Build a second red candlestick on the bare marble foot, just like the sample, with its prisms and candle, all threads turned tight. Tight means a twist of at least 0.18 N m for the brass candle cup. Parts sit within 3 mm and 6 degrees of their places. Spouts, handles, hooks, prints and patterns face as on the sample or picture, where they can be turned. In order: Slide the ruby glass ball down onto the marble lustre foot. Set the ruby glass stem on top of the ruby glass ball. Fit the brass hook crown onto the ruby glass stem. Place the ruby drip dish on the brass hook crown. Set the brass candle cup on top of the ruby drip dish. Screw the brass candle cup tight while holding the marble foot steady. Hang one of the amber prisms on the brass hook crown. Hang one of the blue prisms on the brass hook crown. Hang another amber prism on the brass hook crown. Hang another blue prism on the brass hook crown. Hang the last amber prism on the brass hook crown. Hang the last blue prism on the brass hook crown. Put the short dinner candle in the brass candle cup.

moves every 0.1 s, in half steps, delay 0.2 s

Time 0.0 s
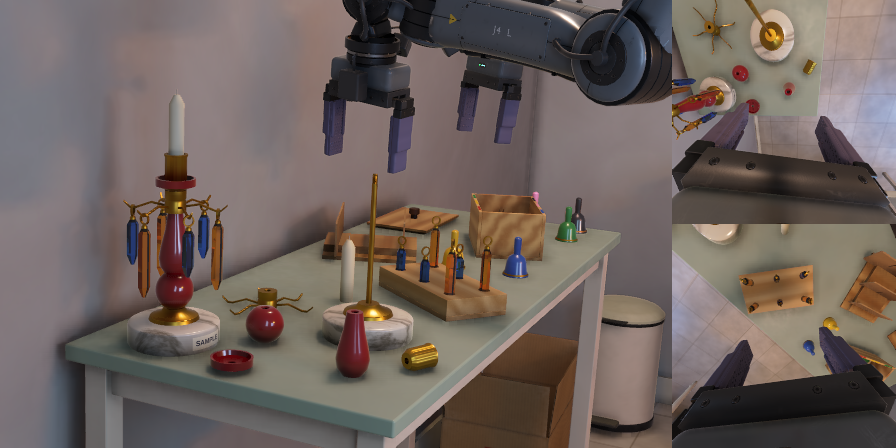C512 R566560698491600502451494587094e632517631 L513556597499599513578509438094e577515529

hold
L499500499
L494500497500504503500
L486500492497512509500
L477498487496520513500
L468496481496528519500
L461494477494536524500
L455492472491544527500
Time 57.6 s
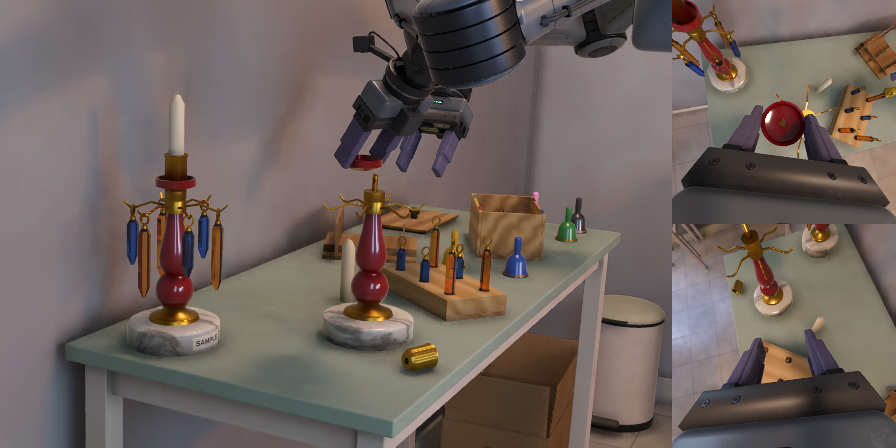C512 R538573684466578448416500555056e625514760 L512560629461581544575500566058e534510522

L518502539e476502550
L513506526e485500530
L508512514e496506514
L504518505
L501520502
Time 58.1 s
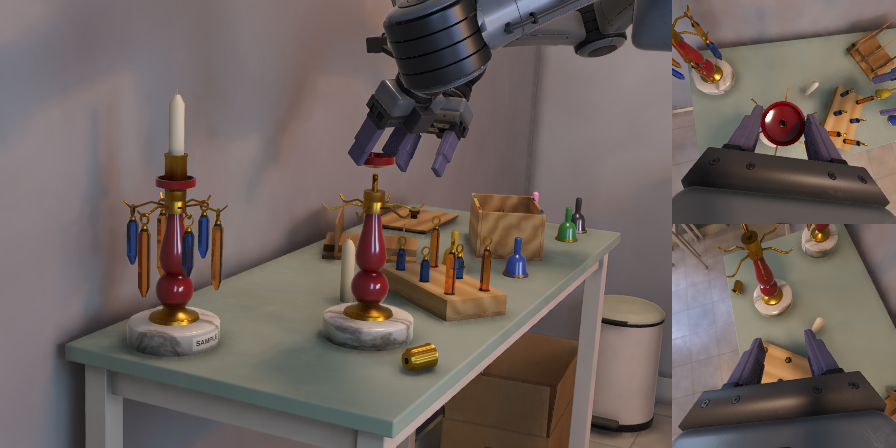C512 R538573684466578448416500555056e625514760 L517562639461581544575500566058e528513536

L500520500
L500518500
L500518500
L499518498
L500518500
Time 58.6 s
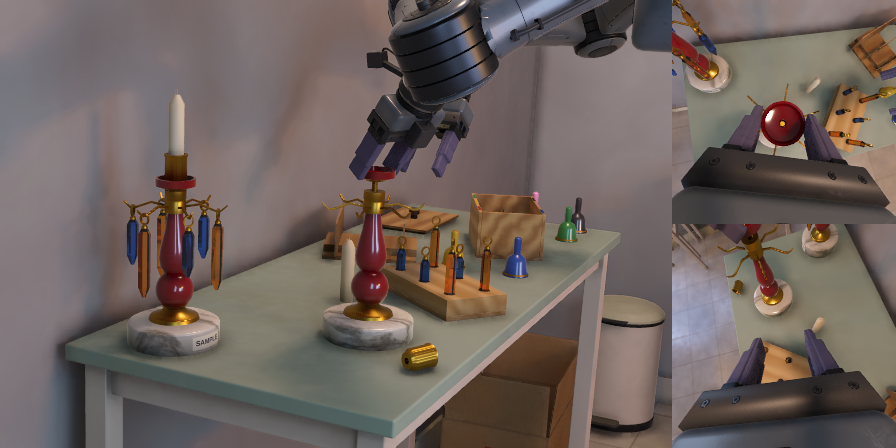C512 R538573684466578448416500555056e625514760 L518567640461581544575500566058e529516536

L501516502
hold
L500502500
hold
hold
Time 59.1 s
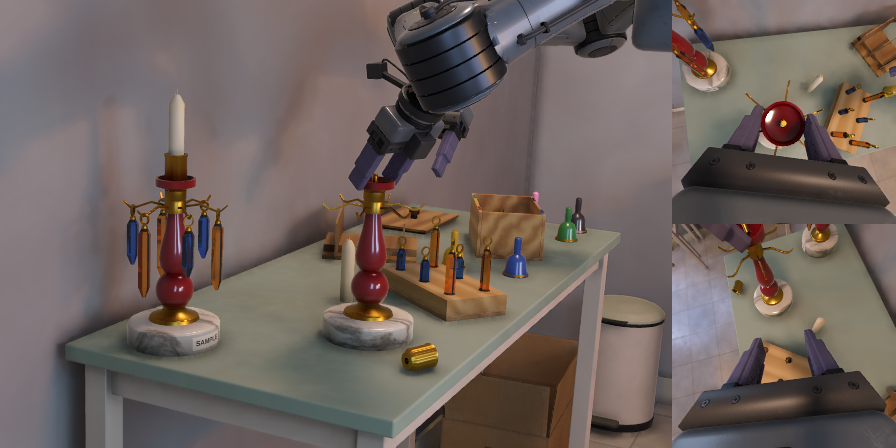C512 R538573684466578448416500555056e625514760 L518570640461581544575500566058e531518534

L500502500500500500524
hold
hold
hold
hold
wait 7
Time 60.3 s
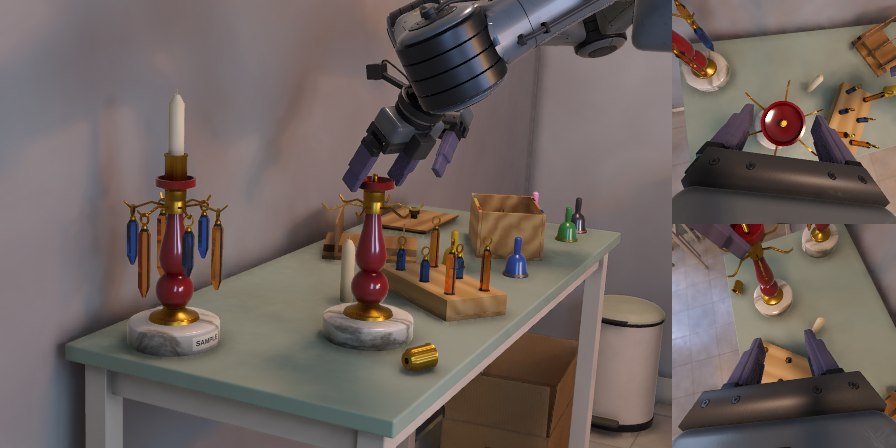C512 R538573684466578448416500555056e625514760 L517571640461581544575500566081e531518534

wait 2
L508482491
L517464479500502500500
L520456461496510501500
L518460448490518500500
L507480441486524501500
L496502440484528502500
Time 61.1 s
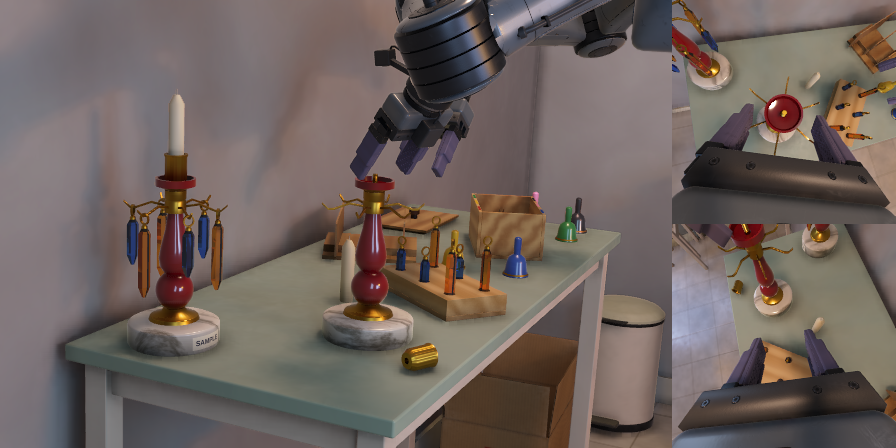C512 R538573684466578448416500555056e625514760 L521564635462581545577501564082e531514531

L489516440483532501500
L485526443483532501500
L485532448484530502500
L487534451484530502500
L488538453481532502500
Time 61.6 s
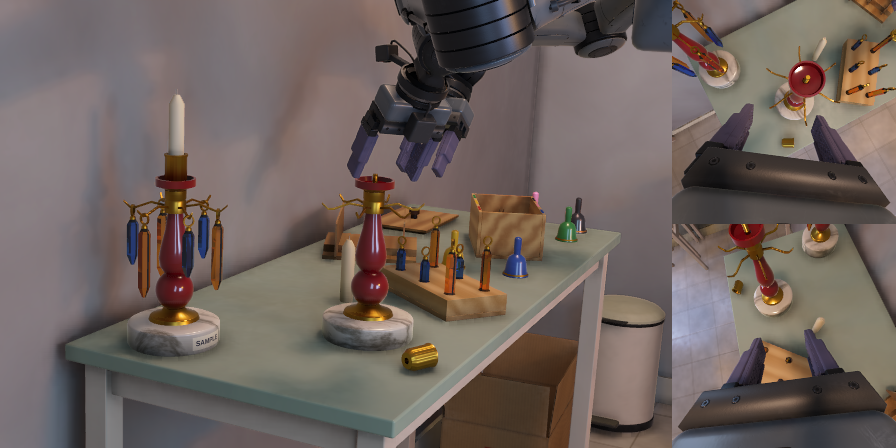C512 R539573684466578448416500555056e625514760 L520564620472587541590509543082e536506517

L491542459483532501500
L497546464484532502500
L504546469484530502500
L511548476482530504500
L516548482481532502500
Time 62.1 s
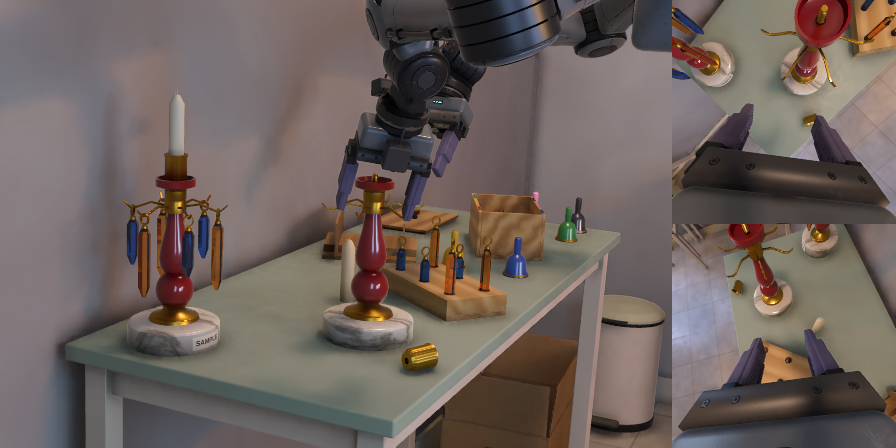C512 R538573684466578448416500555056e625514760 L517576607482593533598516509082e540504511

L520548490483532501500
L525544496484530502500
L528542500484530502500
L531540504484530502500
L531538506482530504500
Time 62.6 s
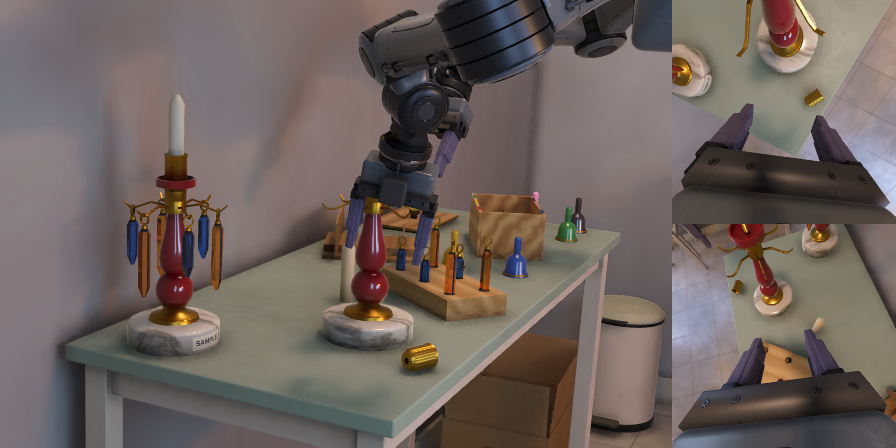C512 R538573684466578448416500555056e625514760 L522589603488597522596517477082e539509515

L532536508481532502500e478520543
L530536509483532501500e474512548
L527534509484530502500e473506549
L528536506484530502500e472504552
L526534507483530501500e472502558
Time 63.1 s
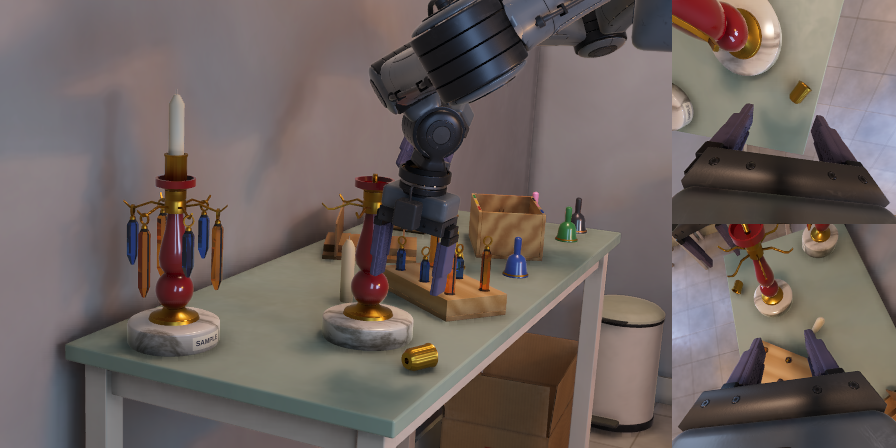C512 R538573684466578448416500555056e625514760 L530600604491599509584512447082e534515526

L521534507483528501500e473500559
L515532506486526501500e477498554
L511528501488522501500e480494549
L508522501491518502500e481488540
L504514502494512502500e486490531
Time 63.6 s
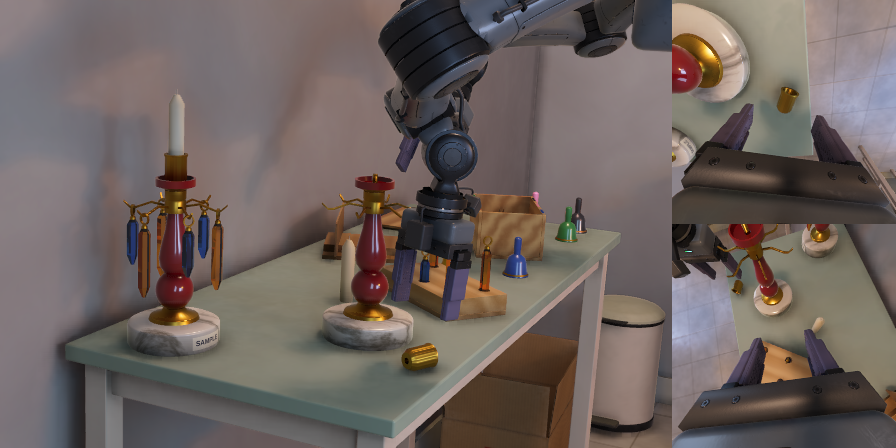C512 R538573684466578448416500555056e625514760 L536608606490600497567504426082e527515542

L503508500496508501500e492494522
L502504499e495494509
Le500498503
hold
hold
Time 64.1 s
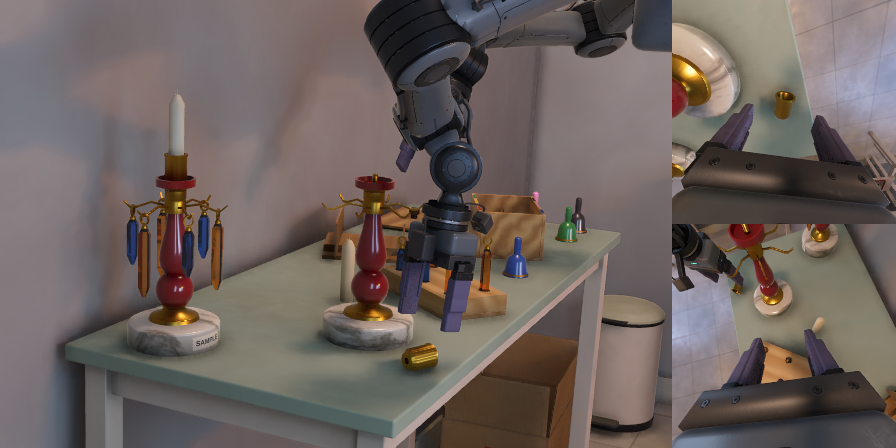C512 R538573684466578448416500555056e625514760 L538613606488599492557500418082e523513549

hold
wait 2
L499518498500500500474
L495538497500502500500
L495544497
L493540498500502500500
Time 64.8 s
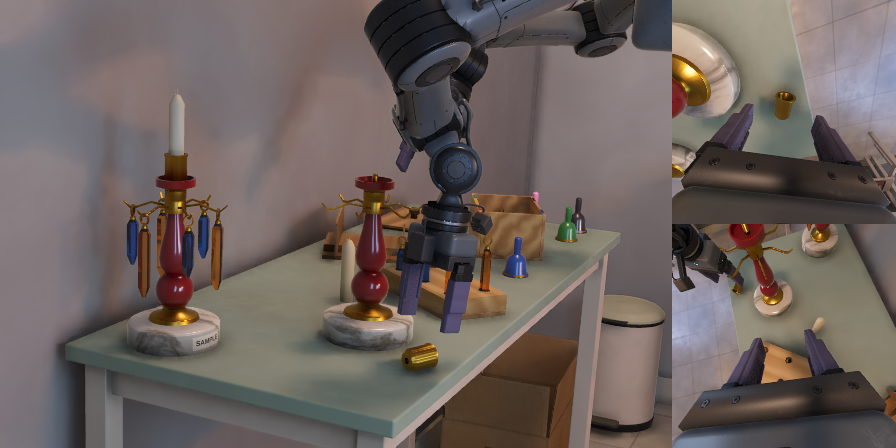C512 R538573684466578448416500555056e625514760 L538614606488599492557500418082e524513549

L495538497
L496534498
L498526497
L499518498
L497510500
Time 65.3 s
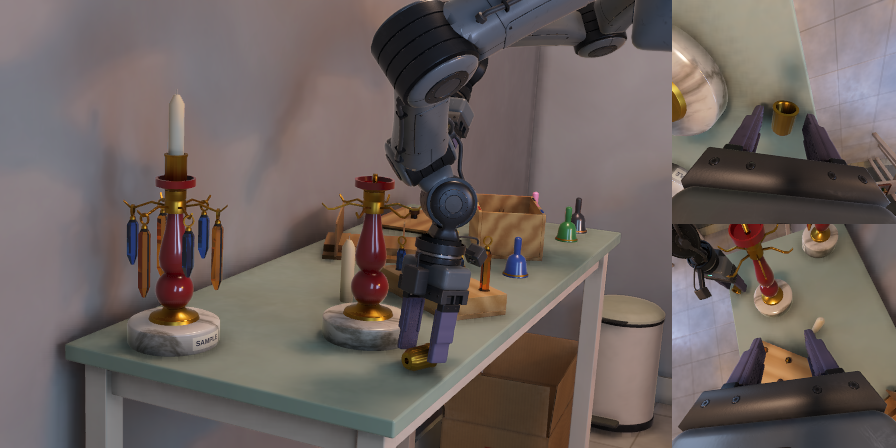C512 R538573684466578448416500555056e625514760 L536626605488599492556500417056e526518549

hold
hold
hold
L500498500500500500472
hold
L500500500
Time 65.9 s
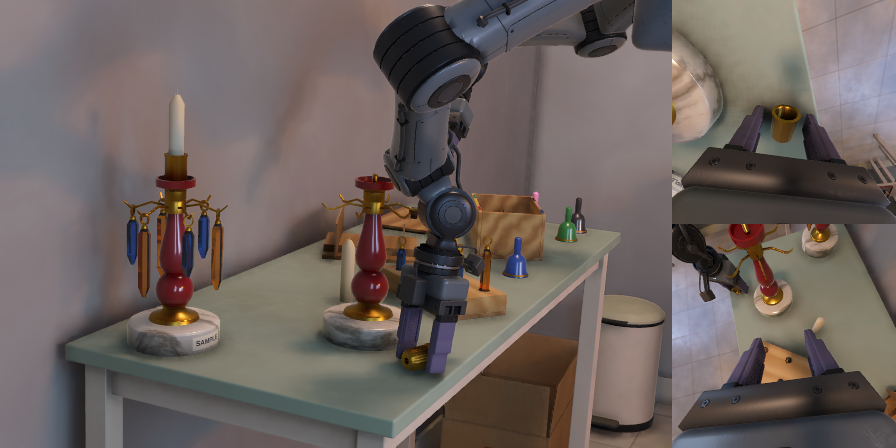C512 R538573684466578448416500555056e625514760 L536628605488599492556500417056e527519550

hold
hold
hold
hold
hold
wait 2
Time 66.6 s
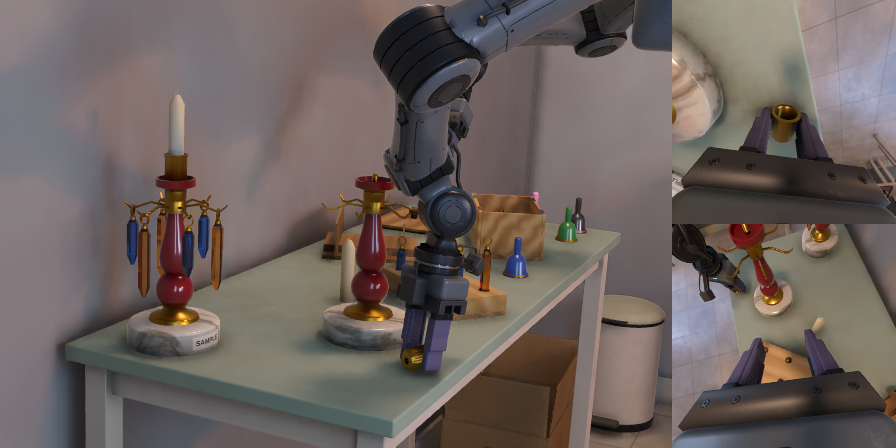C512 R538573684466578448416500555056e625514760 L536628605488599492556500417033e526519550

L500500500500500500493
hold
L500500500500500500504
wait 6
L501476502
L501454502503498500500
L501446504512492496500
L505446509521486491500
L507450515527482492500
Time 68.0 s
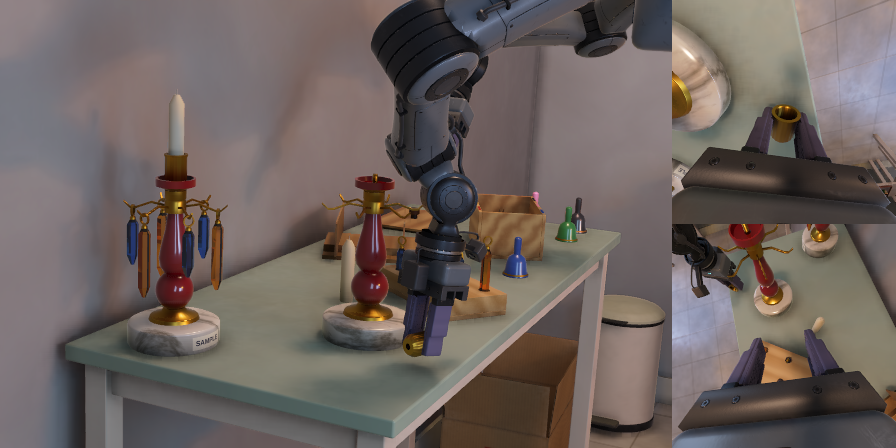C512 R539573684466578448416500555056e625514760 L536623605488599493556501417032e526517548

L509456518528482491500
L512458521530482489500
L513458523530480489500
L513460523530480489500
L513460526531480491500
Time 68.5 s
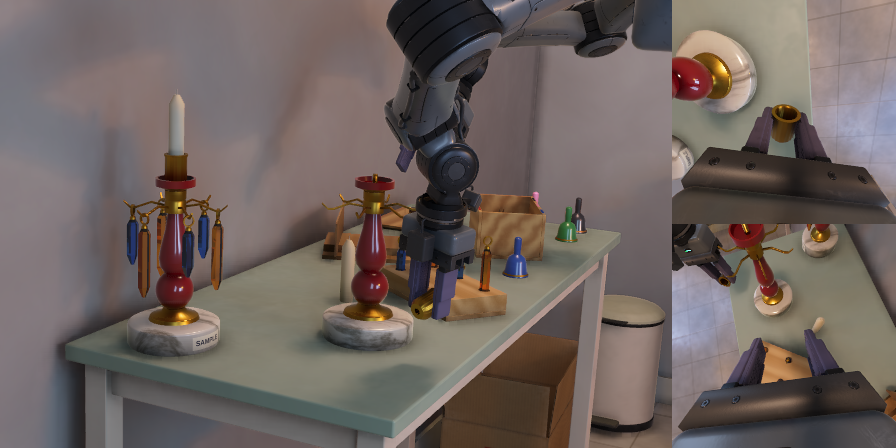C512 R538573684466578448416500555056e625514760 L538609610497598518571515431032e529510531

L514460524531482491500
L514460524530482489500
L513460526530480489500
L514460527530480489500
L514460527531480491500
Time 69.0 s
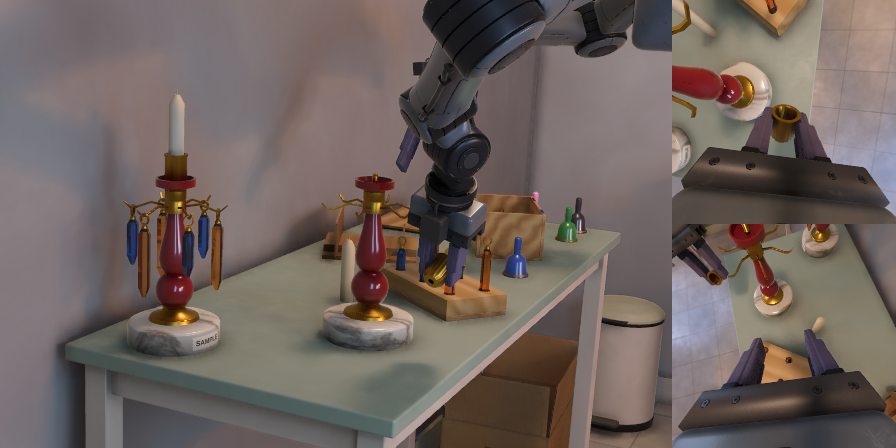C512 R538573684466578448416500555056e625514760 L542598617500589545584524451032e537506517

L511460527531482491500
L510458525530482489500
L505456526530480489500
L503458526531480491500
L499458524531482491500
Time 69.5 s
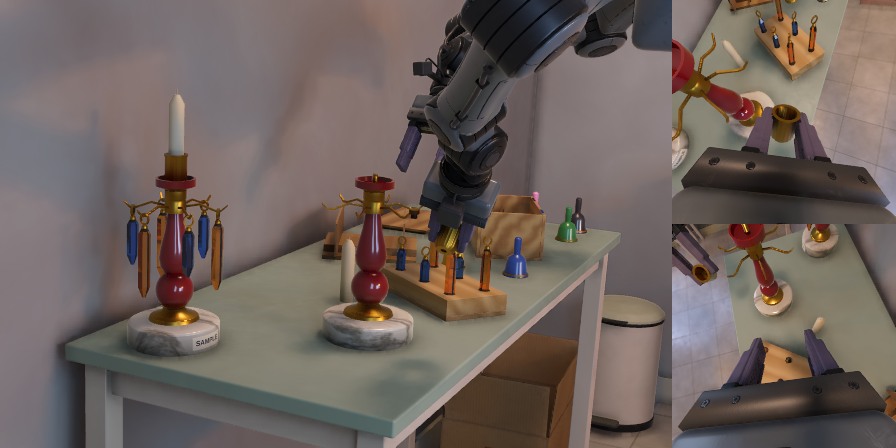C512 R538573684466578448416500555056e625514760 L545586624498573568593526475032e545505508

L494456525530482489500
L489456524530480489500
L487458523530480489500
L483458521531480491500
L480456520531480491500
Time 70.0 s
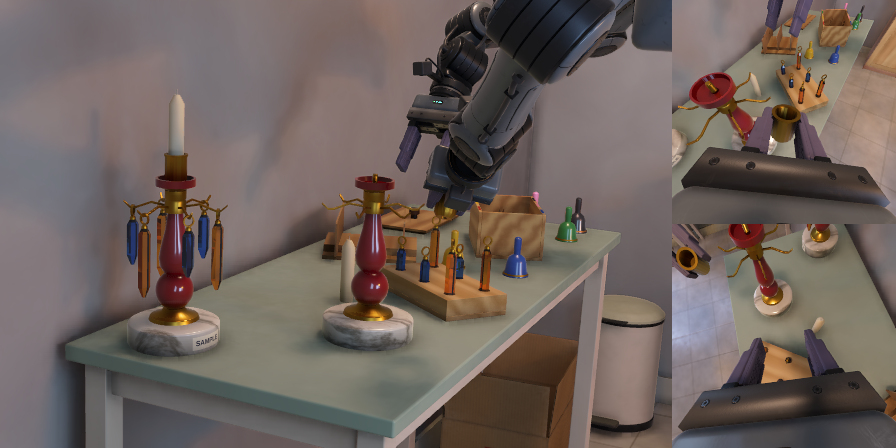C512 R538573684466578448416500555056e625514760 L544574631489552585598520500032e550506503

L482458519530482489500
L484460518528482491500e501516507
L487462516527482492500
L490468513522486493500
L493474511516488495500
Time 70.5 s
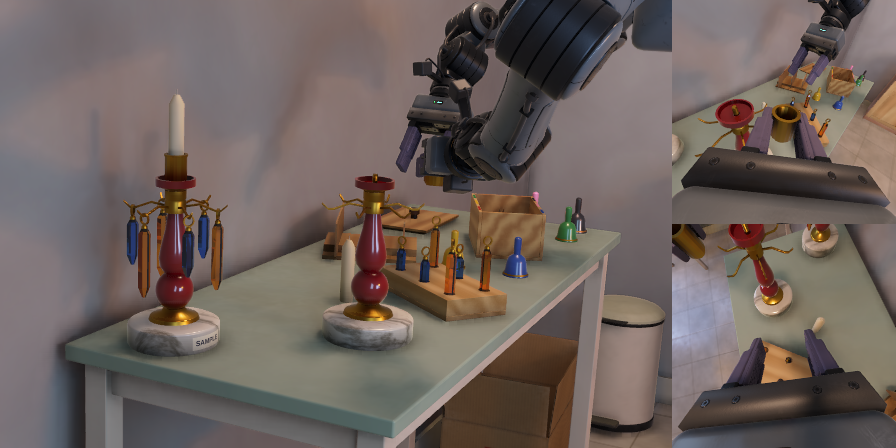C512 R538573684466578448416500555056e625514760 L539563637477528593597508522032e552509503

L496482508510492497500
L498488504508496497500
L500494503504498499500
hold
hold
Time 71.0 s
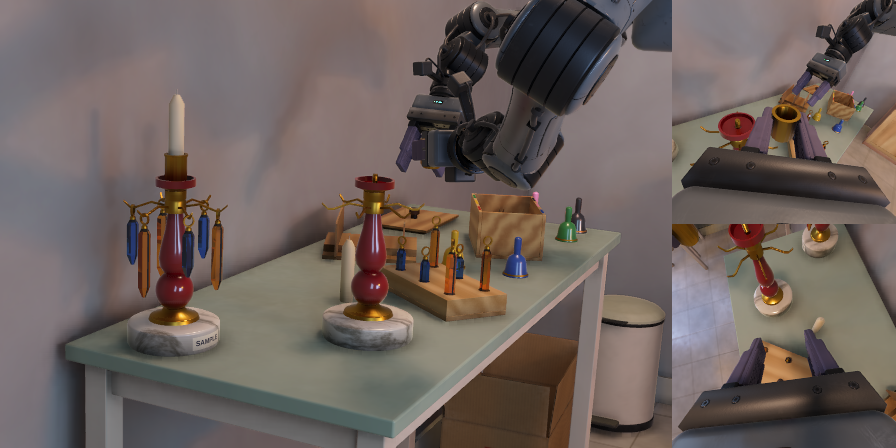C512 R538573684466578448416500555056e625514760 L538557639470518594595500530032e553513505

hold
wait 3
L484500502
L467500503
L460500504
L462500504
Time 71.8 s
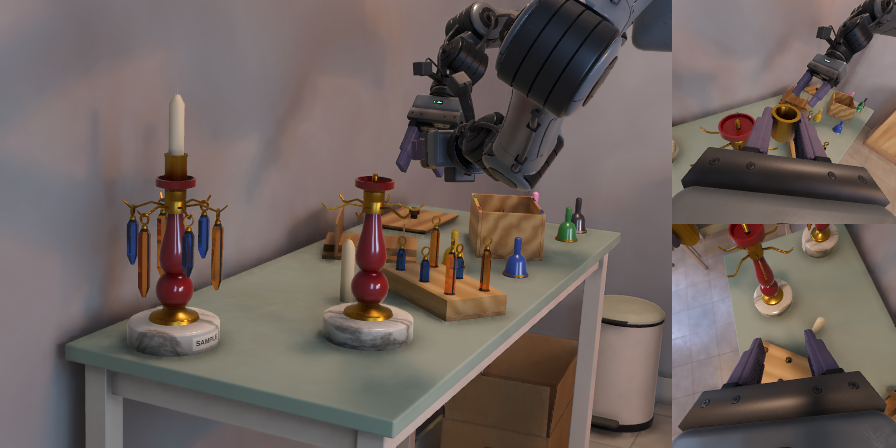C512 R539573684466578448416500555056e625514760 L537557639470517594595500530032e553514505

L461500505
L461500505
L461500505
L462500504
L467500503
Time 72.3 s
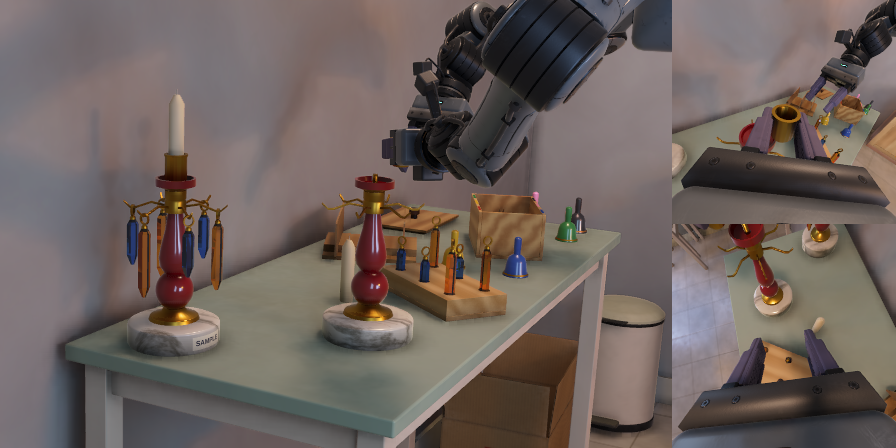C512 R538573684466578448416500555056e625514760 L526558640470517594595500530032e550513507

L472502504
L484508502
L494512502
L500514500
L500514500
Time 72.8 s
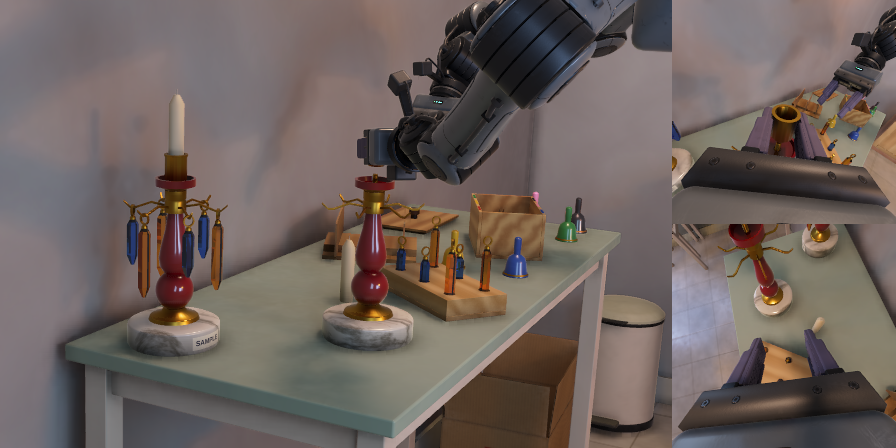C512 R538573684466578448416500555056e625514760 L518558641470517594595500530032e548513509

L500514500
L500512500
L500512497499500498500
L500512497
hold
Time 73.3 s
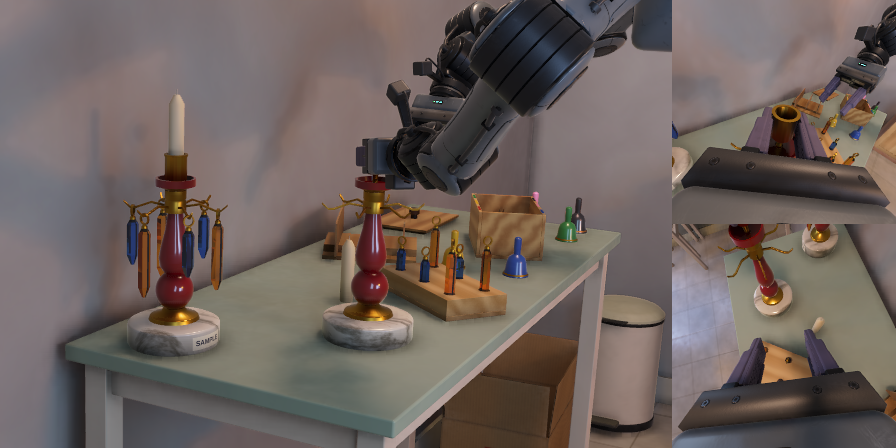C512 R538573684466578448416500555056e625514760 L517561642470516594595500530032e548514510

hold
hold
L501504494
L501498494
L500494497
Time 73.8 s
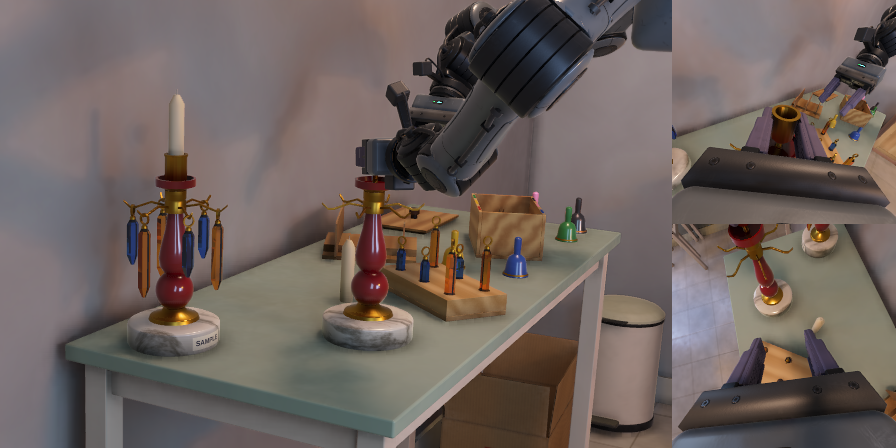C512 R538573684466578448416500555056e625514760 L517561642470516594595500530032e548515510

L500490500
hold
L500498500
hold
hold
hold
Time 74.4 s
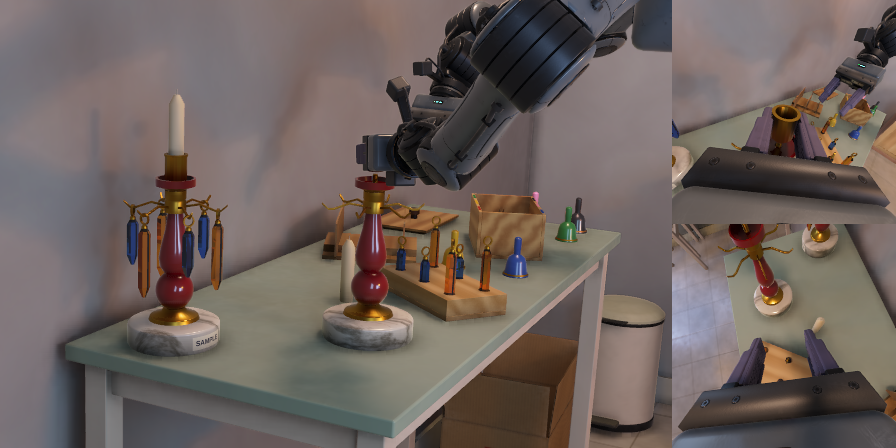C512 R538573684466578448416500555056e625514760 L518560641470518594595500530032e548513509

hold
hold
L500504500501500502500
L502510499504500502500
L502512499
L500510500e495502507
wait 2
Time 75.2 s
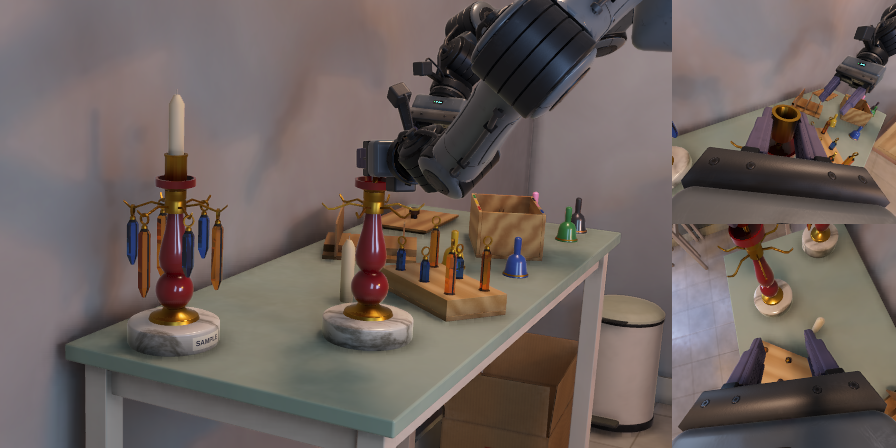C512 R539573684466578448416500555056e625514760 L518562641470516594595500530032e548515510

hold
L500508500
L500514500
L500512500
L500508500
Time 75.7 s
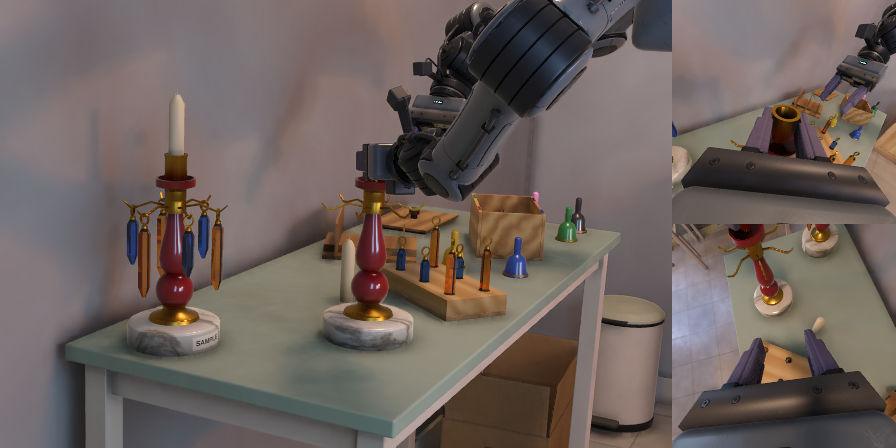C512 R538573684466578448416500555056e625514760 L518563641470516594595500530032e548515511

L500506503500506500500
L500506503500514500500
L502506503497524500500
L502506503497530500500
L502506503497532500500
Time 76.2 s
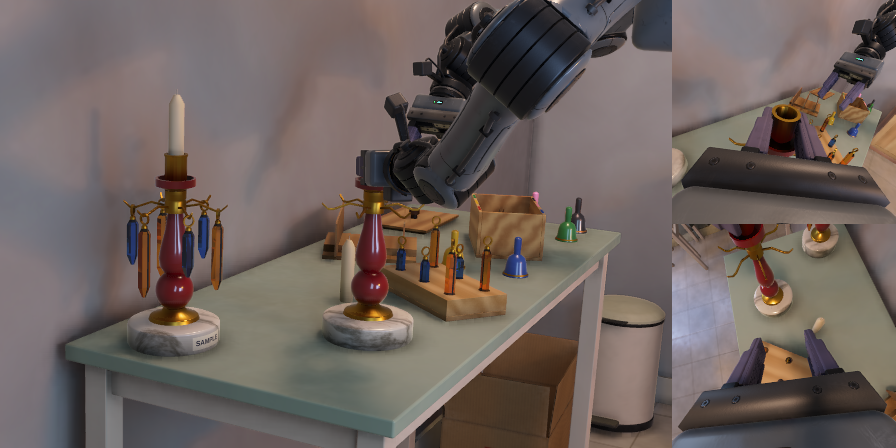C512 R538573684466578448416500555056e625514760 L518564641475514596597500525032e547515511

L502506503497532500500
L502506503497534500500
L504506502498534501500
L504506502498534501500
L504506502497534500500
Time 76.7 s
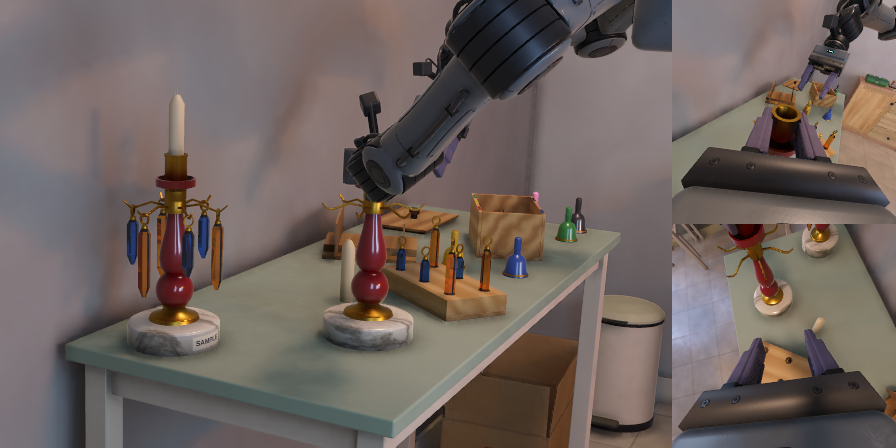C512 R538573684466578448416500555056e625514760 L519565641505515599600500495032e542511513

L504506502497534500500
L504506502498534501500
L503506500498534501500
L503506500498534501500
L503506500497532500500
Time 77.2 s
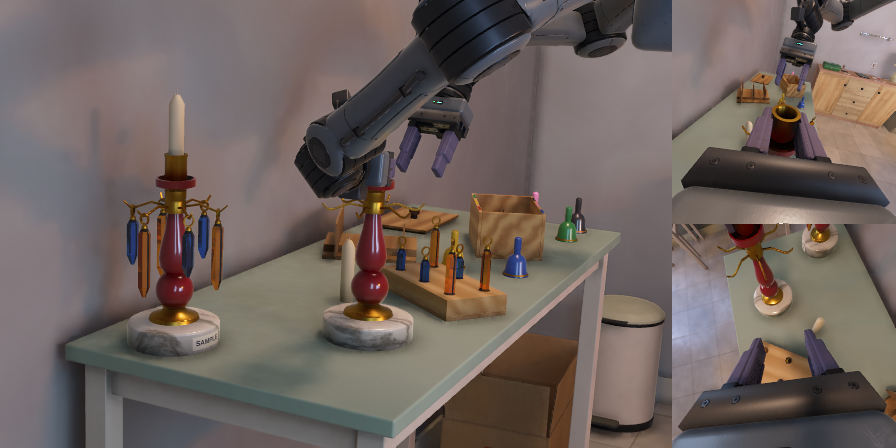C512 R538573684466578448416500555056e625514760 L520565641537515592593500462032e533508522

L503506500497528500500
L503506500498522501500
L503506500498518501500
L503504500498512501500
L501504502498508501500
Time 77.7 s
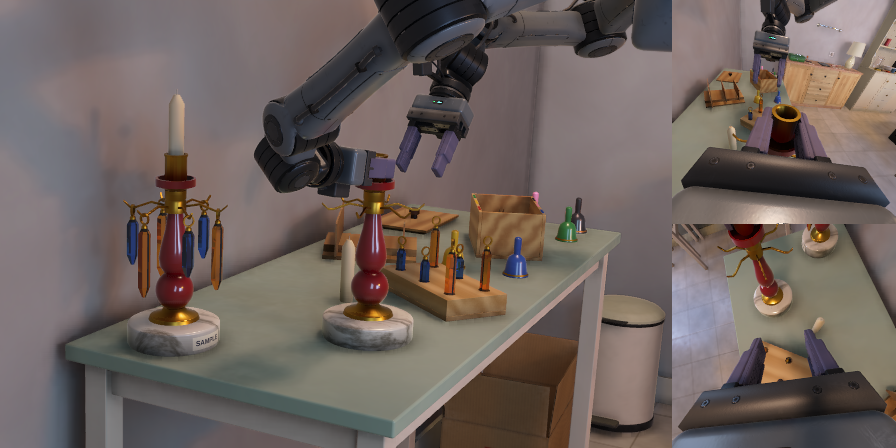C512 R538573684466578448416500555056e625514760 L520565641561515578578500438032e525504535

hold
hold
L501504502498500501523
hold
hold
hold
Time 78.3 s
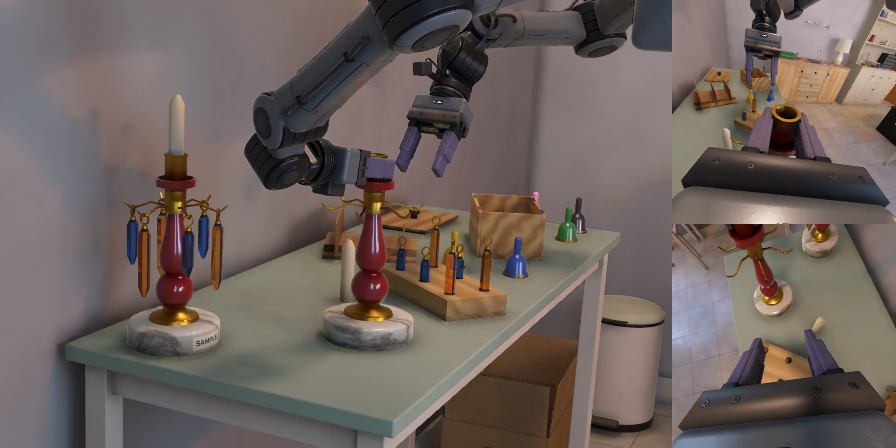C512 R538573684466578448416500555056e625514760 L520565640567515573574500433032e522503539

hold
hold
hold
L499500498
hold
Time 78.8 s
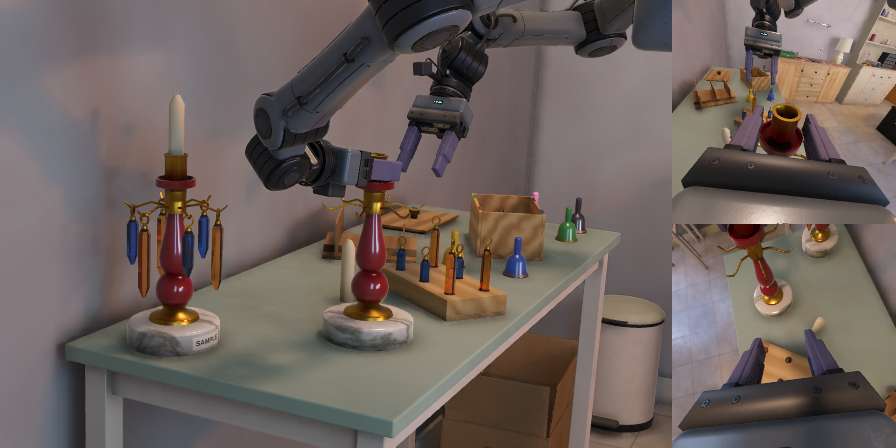C512 R539573684466578448416500555056e625514760 L521565641566516573574500433055e522503540

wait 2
L495482494
L489464489500502503500
L487462487497508512500
L493472491492514522500
L496482495490516526500
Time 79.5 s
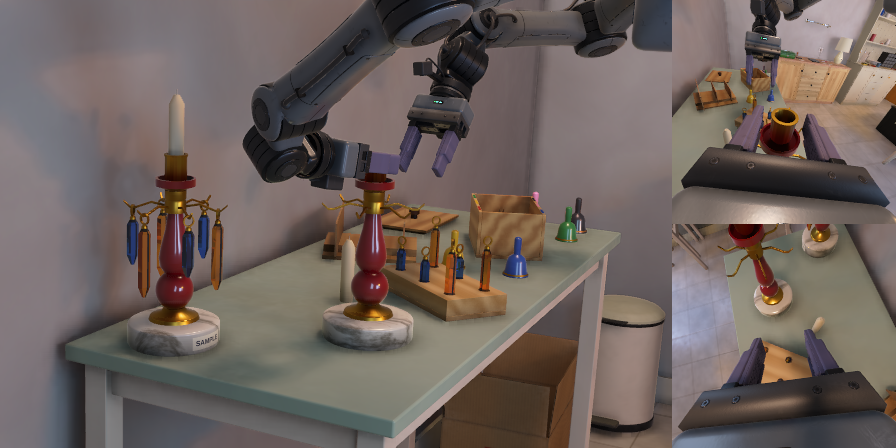C512 R539573684466578448416500555056e625514760 L519561639567517573574501432055e522500538

L499488496491518527500
L500492497491518530500
L499492498491518530500
L499494498490518529500
L499494498490518529500
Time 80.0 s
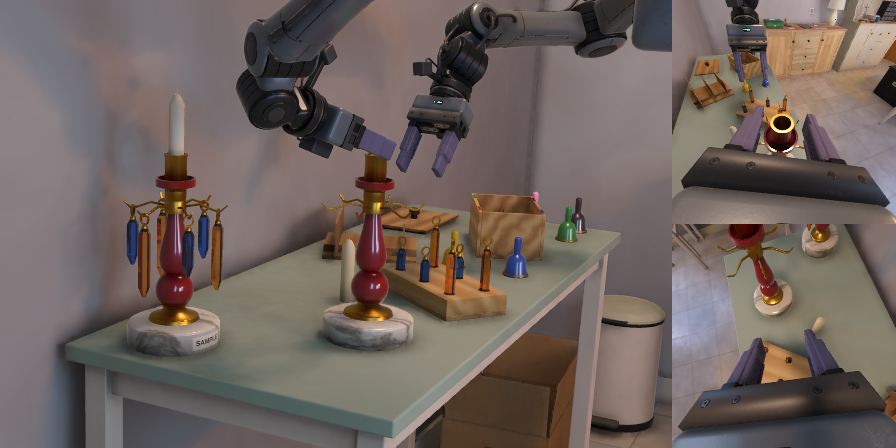C512 R538573684466578448416500555056e625514760 L518556638570539560561512422055e518484542

L497492500490518529500
L498492501491518530500
L500494500491518530500
L502496499491518527500
L501496502491518527500
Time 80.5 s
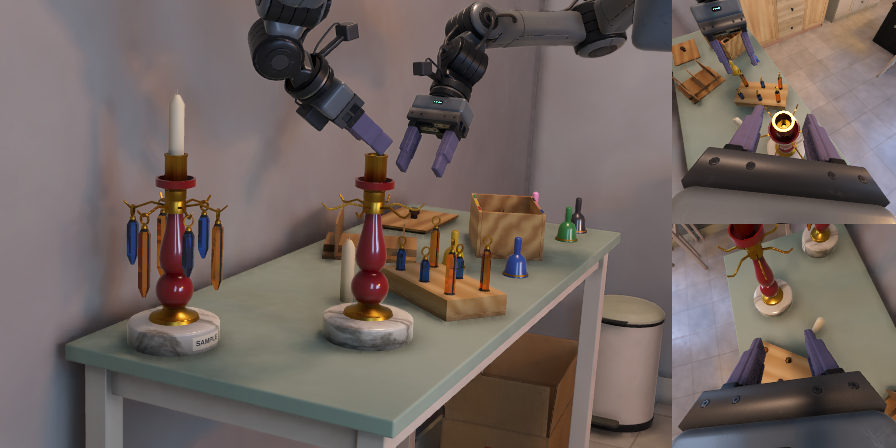C512 R538573684466578448416500555056e625514760 L518554637564563544542519411055e516468550

L502498503490518529500
L504500502490518529500
L504502502491518530500
L501504502491518530500
L501504502490518529500
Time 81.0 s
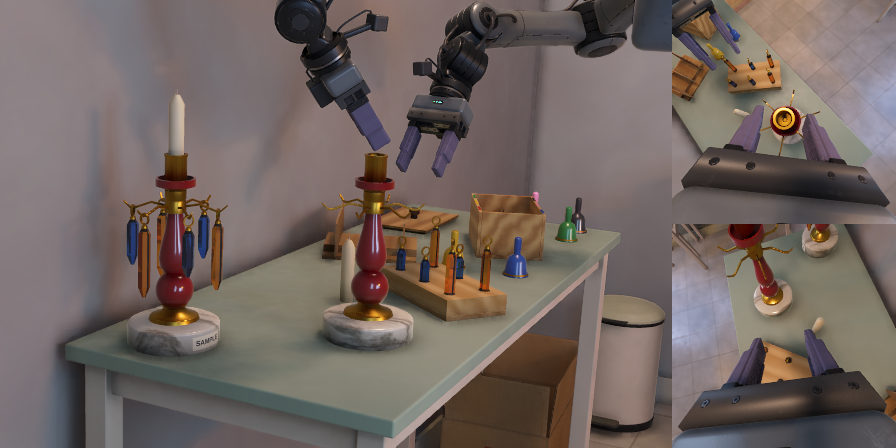C512 R538573684466578448416500555056e625514760 L518554638550582527521519404055e517455559

L502506503490518529500
L504506502491518527500
L501506502491518527500
L500506503491518530500e518466545
L501508502491516527500
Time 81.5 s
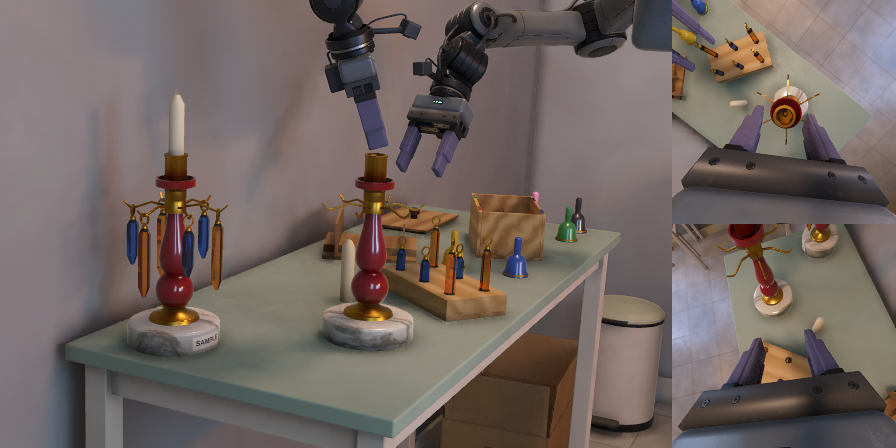C512 R538573684466578448416500555056e625514760 L519555638531594514501514401055e520445568

L498506501491514525500
L497506500493512521500
L498504501495510517500
L498504501496508511500
L500502500498504507500
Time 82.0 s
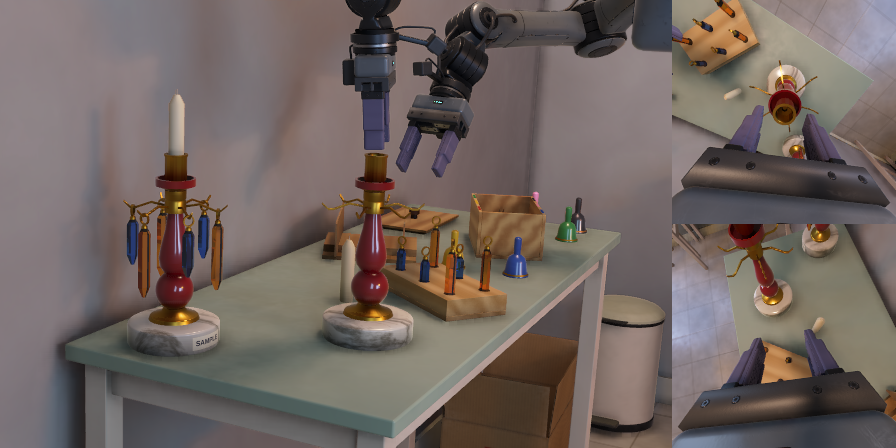C512 R538573684466578448416500555056e625514760 L519557639508600503484504401055e524439579

hold
hold
hold
hold
hold
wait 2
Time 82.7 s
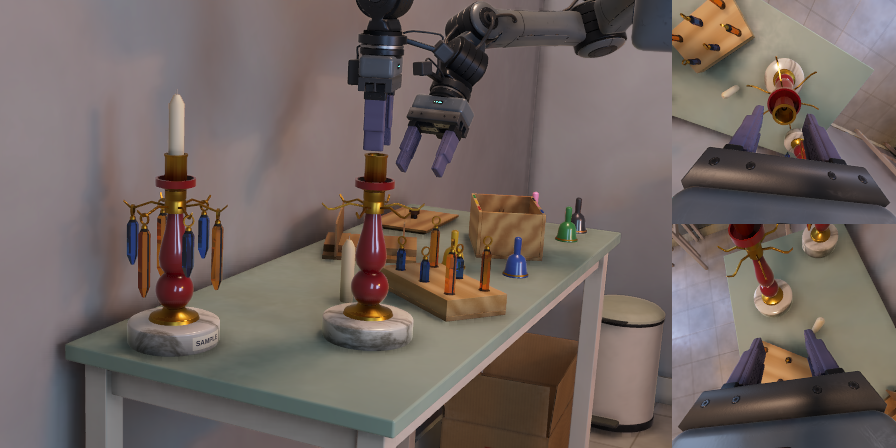C512 R538573684466578448416500555056e625514760 L519557639500600500479500402055e525437582

R502514483500506500500 L500512500
R506530465498512501500 L500524500
R511542443498516501500 L500530497
R514544428498520501500 L502528499
R514546415498524501500 L500520500
R515546412498526504500 L500514500498498501500
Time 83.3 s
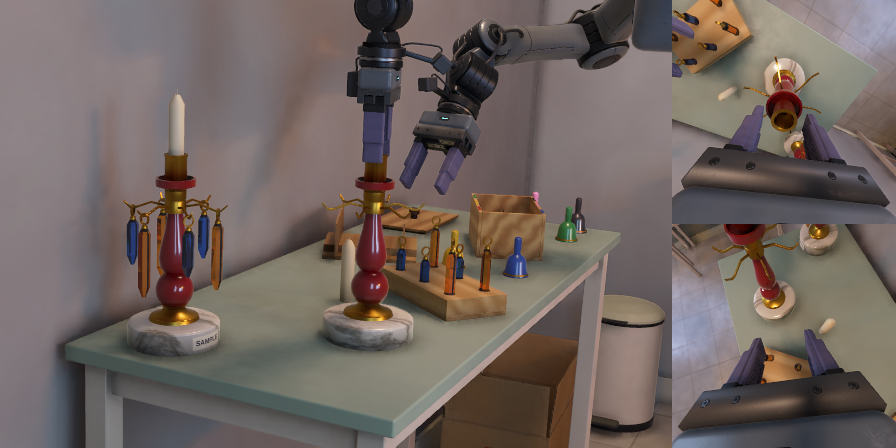C512 R540580675460577451422500563056e625519757 L519562638500600500479500402055e524440583

R512554419498528504500 L500508500498480501500
R510566429498530504500 L501502502501456502500
R505580442498530504500 L500500500501428502500
R501590459498530501500 L500500500500408500500e479536471
R486584476500528503500 L498500501502400499500
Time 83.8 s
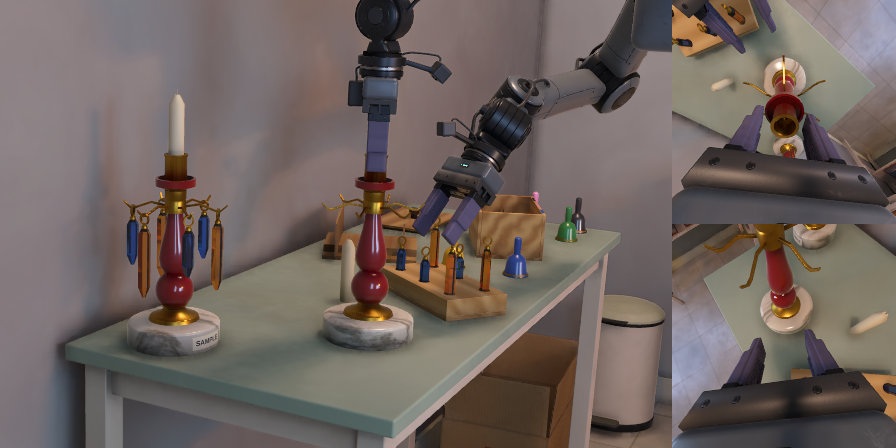C512 R543595653447575461441500581056e628537744 L519565639499600500503500400055e522444584

R468568482500524503500 L499500498500398500500
R458544482500516503500 L500500500500398500500
R452524484500508503500 L501500502501396502500
R452512484 L498500501501398502500
R456508483 L500500500500398500500
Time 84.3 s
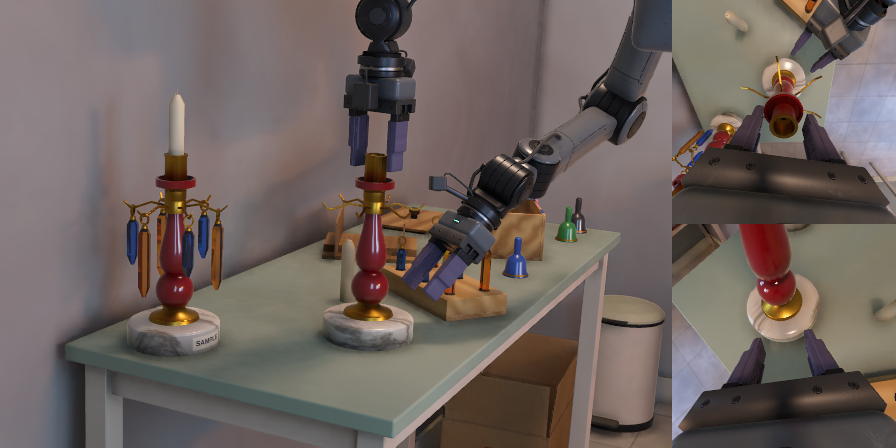C512 R536613646439574473459500591056e628550728 L519565638500600500584500445055e518453577

R468506485 L500500500500398500500
R479504489 L500500500500398500500e494520489
R489502496 L500500500500398500500
R497500500 L500500500500398500500e496516495
L501500502501398502500e499508498
